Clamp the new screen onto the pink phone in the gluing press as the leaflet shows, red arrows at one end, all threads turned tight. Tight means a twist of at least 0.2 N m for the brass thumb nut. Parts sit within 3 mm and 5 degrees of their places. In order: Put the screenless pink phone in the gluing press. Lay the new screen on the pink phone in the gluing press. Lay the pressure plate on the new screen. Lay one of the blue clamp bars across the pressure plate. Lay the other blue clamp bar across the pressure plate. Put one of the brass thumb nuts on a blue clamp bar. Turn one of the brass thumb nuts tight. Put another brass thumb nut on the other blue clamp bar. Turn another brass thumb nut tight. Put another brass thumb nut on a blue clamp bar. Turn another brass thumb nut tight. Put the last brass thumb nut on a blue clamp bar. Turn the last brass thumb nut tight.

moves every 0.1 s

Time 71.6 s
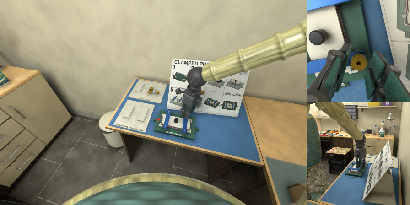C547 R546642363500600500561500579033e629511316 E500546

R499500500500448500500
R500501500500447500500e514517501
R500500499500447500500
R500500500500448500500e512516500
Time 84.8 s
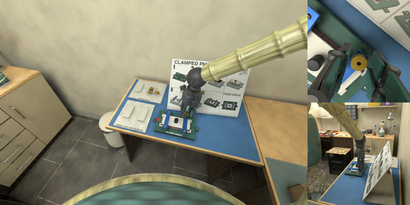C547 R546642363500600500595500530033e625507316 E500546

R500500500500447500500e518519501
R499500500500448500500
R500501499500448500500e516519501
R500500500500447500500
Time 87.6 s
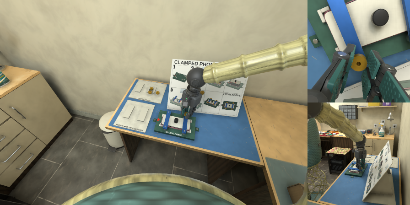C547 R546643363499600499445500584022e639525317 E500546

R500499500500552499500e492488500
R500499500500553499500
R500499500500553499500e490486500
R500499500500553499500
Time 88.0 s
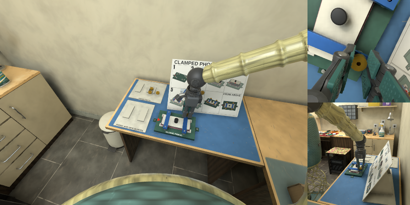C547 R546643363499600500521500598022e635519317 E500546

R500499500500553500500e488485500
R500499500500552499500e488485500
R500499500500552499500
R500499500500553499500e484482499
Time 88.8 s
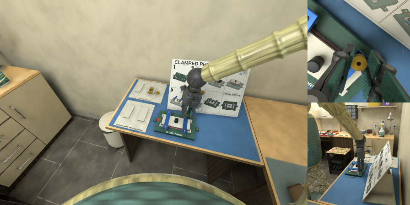C547 R546643363500600500596500526023e625507316 E500546

hold
hold
hold
R500500500500504499500
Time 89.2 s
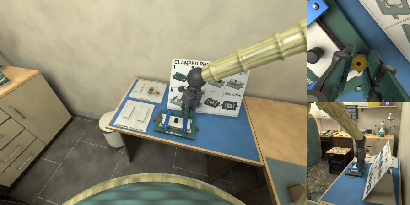C547 R546643363500600500593500538023e628510316 E500546

R500500500500510499500
R500500500500512499500
R500500500500510500500
R500500500500506500500
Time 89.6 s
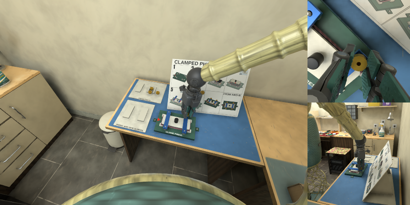C547 R546643363500600500597500524022e625508316 E500546

hold
hold
R500500500501506500500e499499500
R500500500501511500500
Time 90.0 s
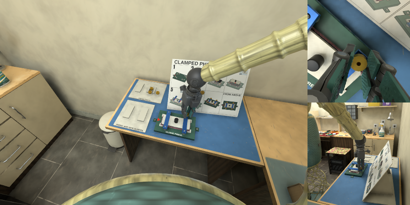C547 R546643363500600501599500516022e625507316 E500546

R500500500500508499500
hold
hold
R500500500500501500511
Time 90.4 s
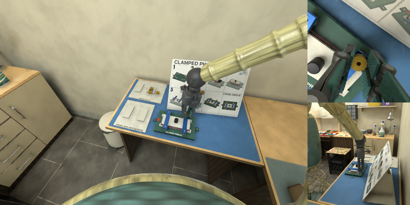C547 R546643363500600500599500514022e624507317 E500546

hold
hold
hold
R500496500
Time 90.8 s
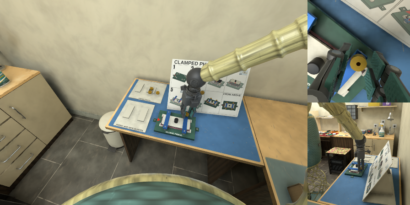C547 R546643363500600500599500513033e624507317 E500546

R500490500
R490485502500501500500e497495498
R474483508500503500500e483493507
R457486514500505500500e467491517
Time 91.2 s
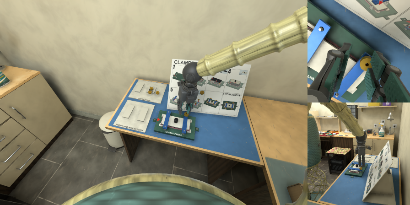C547 R539637365500600500599500510033e621504317 E500546

R446492518500506500500e454494526
R440497521500507500500e447498530
R440500525500508500500e446503530
R445501532500508500500e450508528
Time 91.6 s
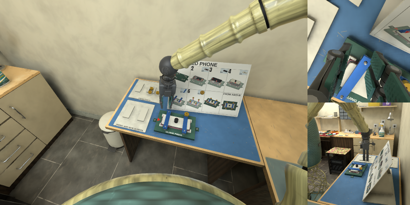C547 R514635375501600499600499499033e599503328 E500546

R453500542501509501500e457513526
R468500553501509501500e468518524
R487500561501509501500e481522521
R501502563501508501500e490524518
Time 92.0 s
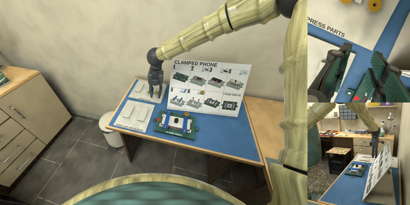C547 R502635398501600499599499486033e584510339 E500546

R510504561501507500500e494526517
R512509551501506500500
R509515536501504500500
R506514520501502500500
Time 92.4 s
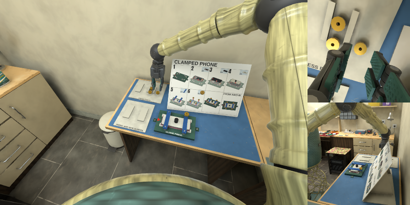C547 R505640416500600499598499479033e581521345 E500546

R503507508
hold
hold
hold
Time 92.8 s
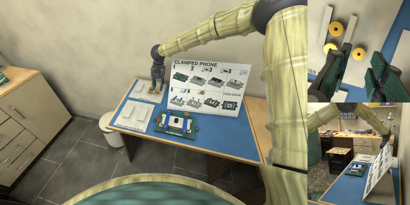C547 R506641418500600500598500478033e581522346 E500546

R500509500
R500518500e499510505
R500520500e499512506
R501517501
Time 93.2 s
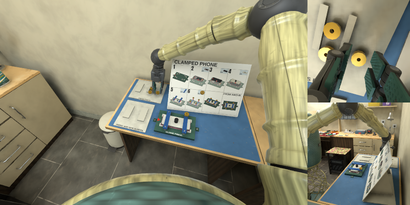C547 R506647417500600500598500478033e580526348 E500546

R500511500
R500507499
hold
R500501500500500500483
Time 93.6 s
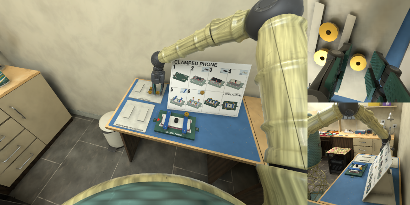C547 R506650418500600500598500478033e579527349 E500546

hold
hold
hold
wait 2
R500490500500500500490
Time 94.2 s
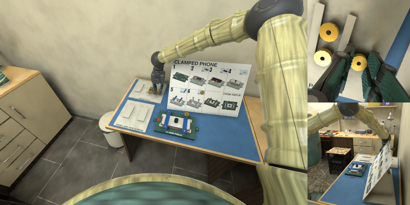C547 R506650418500600500598500478023e579527349 E500546

R499479499
R498468492500496500500e508482490
R496464482500491500500e512479487
R493470466500484500500e515477484
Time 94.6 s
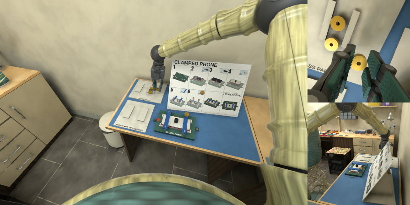C547 R505639414500600500599500485023e582520345 E500546

R490480451500477500500e515479484
R489490442499471500500e515483486
R488497439499467500500e514489489
R490501440499461500500e516495492
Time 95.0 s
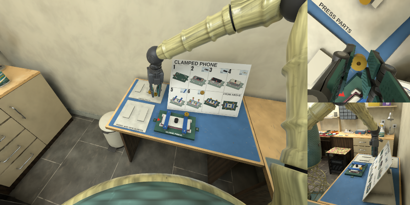C547 R501633391500600501597500525023e589512338 E500546

R492500443499455500500e518500494
R496499451499452500500e519505496
R499500461499450500500e520510498
R503501472499450500500e521514500
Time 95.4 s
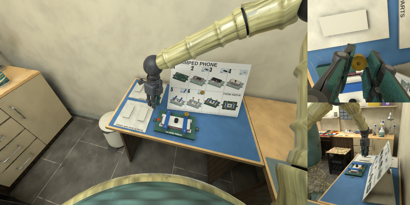C547 R499633370500600501557499582023e597513336 E500546

R506501480499450500500e522516501
R507500484499450500500e522516501
R508500486499450500500e520516500
R508500487500450500500e520515499
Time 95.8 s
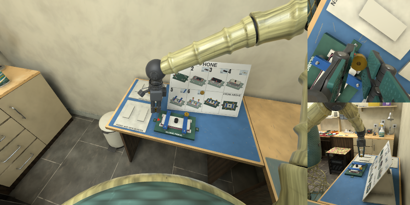C547 R503633362500600500485500599023e606520336 E500546

R508500487500450500500e518516499
R508500488500450500500e518514498
R509500488499450500500e517512497
R509500487499449500500e516513497
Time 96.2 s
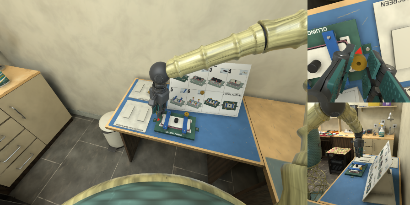C547 R507633357499600500422500562023e614526336 E500546

R508499487500449500500e516513497
R508500487500449500500e515512497
R508500488500450500500e514511497
R508500487500450500500e515511496
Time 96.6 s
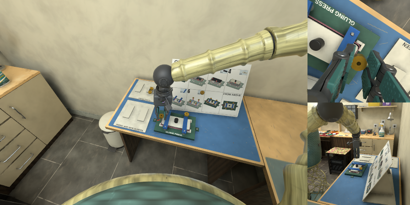C547 R510633351500600500400500491023e621531334 E500546

R508500487500450500500e514511496
R508501488499451500500e513510496
R508503489499454499500e511510497
R506508491500462500500e508511499
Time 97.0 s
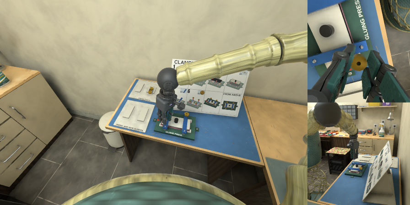C547 R514634346500600500431500427023e626535333 E500546

R504513492500471500500e504512502
R502514496500484500500
R501511499500495500500
R500506500
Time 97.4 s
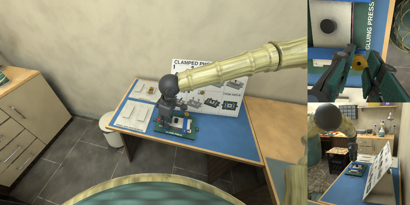C547 R515639344500600500454500411023e627539333 E500546

hold
hold
hold
R500500499
R500502498
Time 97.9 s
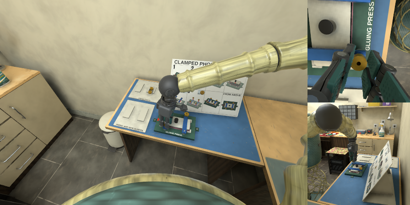C547 R515640344500600500453500412023e627540334 E500546

R500504499
R500504499500503500500
R500503500500522500500e498501501
R500501500500541500500
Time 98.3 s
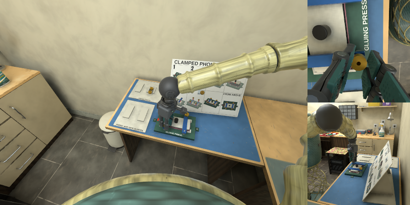C547 R515641344500600500435499424023e627540334 E500546

R500501500500551500500e498494499
R500501500500553499500e497495500
R500501500500553499500
R500501500500553500500e496492499
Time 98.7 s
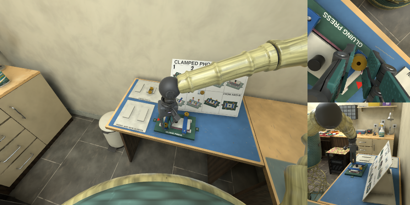C547 R515641344499600500400499492023e626537334 E500546

R500501500501552499500e497495500
R500501500500552499500
R500501500500553500500e496491499
R500501500500553500500e496493500
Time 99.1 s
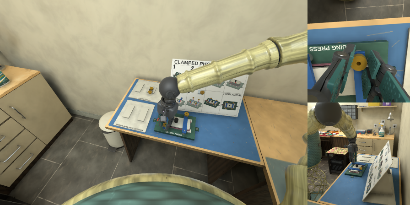C547 R515641344499600500424499565023e625534333 E500546

R500501500500553499500e497492500
R500501500500552499500e495492500
R500501500500552499500e495492500
R500501500500552500500
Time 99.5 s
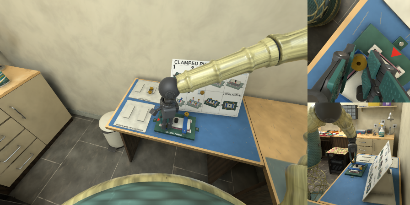C547 R515642344500600500491500600022e623531333 E500546

R500501500500553500500e495491499
R500501500500553499500e494492500
R500501499500552499500
R500501499500553500500e494490499
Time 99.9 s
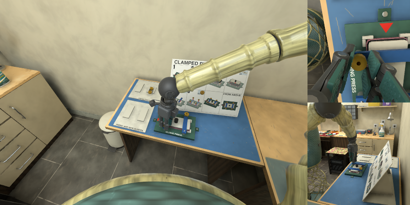C547 R515642344500600500565500576023e620526332 E500546

R500500499500553500500e495492499
R500500499500552500500
R500500499500552499500e492490499
R500500499500553499500
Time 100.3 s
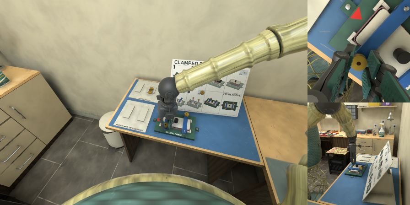C547 R515642344500600500600500508023e618522332 E500546

R500500499500552500500e492489498
R500500499500552500500
R500500499500553500500e491488497
R500500499500553500500
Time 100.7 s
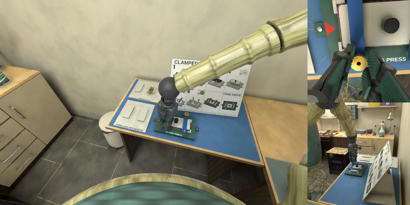C547 R515641344500600500576500435022e614516331 E500546

R500500499500553500500e490487497
R500500499500552500500
R500500499500543500500e490488497
R500500499500522499500
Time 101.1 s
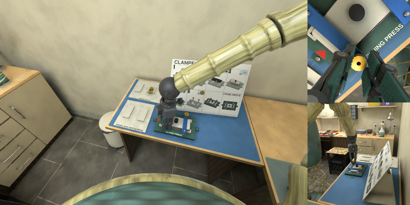C547 R516642344500600500519500402022e610511329 E500546

hold
hold
R500500499500478500510e506508502
R500500499500456500500e511513503
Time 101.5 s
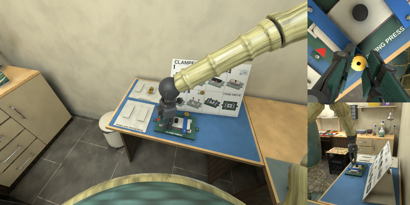C547 R516642344500600500538500408027e610511329 E500546

R500500499499447500500e512516504
R499500500499447500500e511516504
R499500500500448500500e510515504
R500501500500448500500
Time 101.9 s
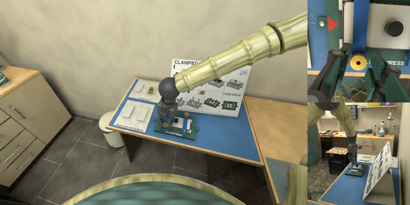C547 R516642344500600500592500462033e615518331 E500546

R500500500500448500500e508512502
R499500500500447500500e509514502
R500500500500447500500e508513502
R500500500500447500500e507511502
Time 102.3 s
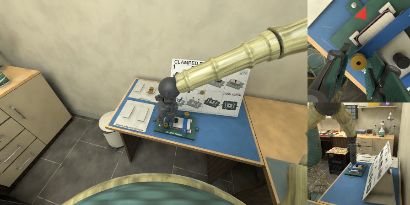C547 R515642344500600500592500539033e618523332 E500546

R500500500500448500500
R499500500500448500500e506510502
R499500500500448500500e506511502
R500500500500448500500e506511502
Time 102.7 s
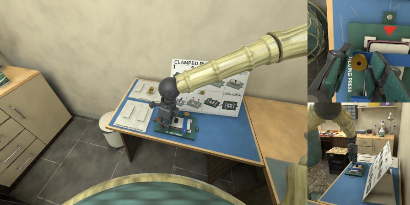C547 R515642344500600500538500593033e621527333 E500546

R500499500500448500500
R500500500500448500500e505509501
R500501499500447500500e505511501
R500500500500447500500e505510501
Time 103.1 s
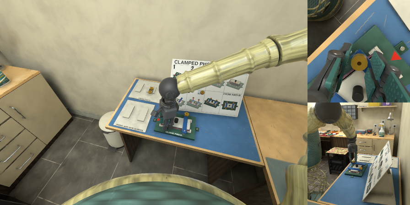C547 R516642344500600500461500592033e623531333 E500546

R499499500500448500500
R499500500500448500500e504508501
R500500500500447500500e505510501
R501500500500448500500e504509501
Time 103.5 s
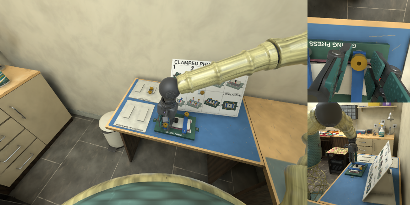C547 R516642344500600500407500538033e625535333 E500546

R500500499500448500500e503507501
R499500499500447500500e502508501
R499500500500447500500
R500500500500448500500e502507501
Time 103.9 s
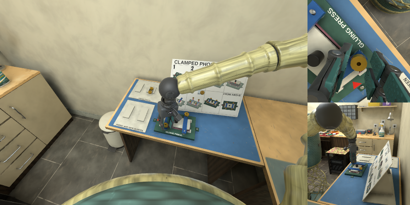C547 R515642344500600500408500461033e626538334 E500546

R500500500500448500500
R500500500500447500500e502509501
R499500500500457500500
R500500500499478500500
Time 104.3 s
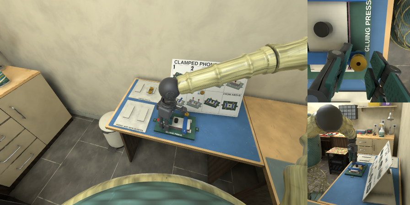C547 R515642344500600500452500412033e627540334 E500546

R500499500500504500484
R500500500500530500500e500498499
R499500500500546500500
R500500500500552500500e498494499
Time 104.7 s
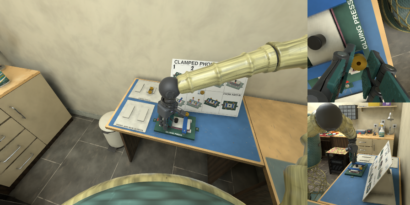C547 R515642344499600500418499443023e627539334 E500546

R500500500500554500500e498494499
R500500500500553500491e496496500
R500500500500552499500
R500500500500553499500e496493500
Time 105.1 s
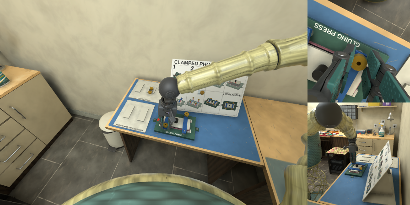C547 R515642344500600500402500519022e625536334 E500546

R500500500500553500500
R500500500500552500500e497493499
R500500500500552499500e496493500
R500500500500552499500
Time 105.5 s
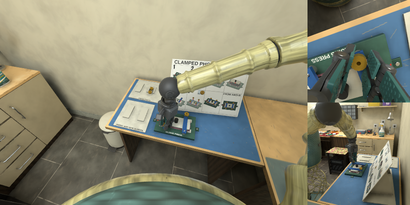C547 R515642344500600500444500583022e624533333 E500546

R500500500500553500500e495492499
R500500500500553500500e496493499
R500500500500552499500e495492500
R500500500500552499500
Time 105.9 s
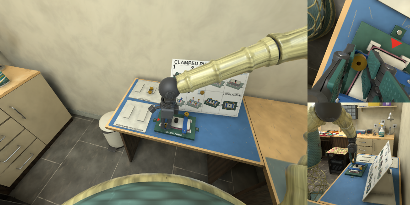C547 R515642344500600500519500598022e622530333 E500546

R500500500500553500500e494491499
R500500500500553500500e495492499
R500500500500552500500e494491499
R500500499500553499500e494490499
